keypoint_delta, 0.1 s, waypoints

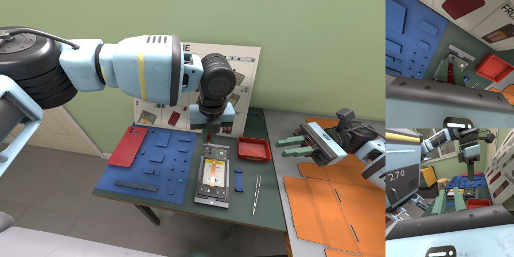R 240 330 221, -98 0 -18, -18 0 98, 20. L 47 369 283, 0 100 0, 100 0 10, 10. Base. Head 9 49. Camera 442, 0 75 66, 100 0 0

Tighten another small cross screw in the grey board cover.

R500501500499499500499500500 L501500500482501511515501488 B500500500 E504497
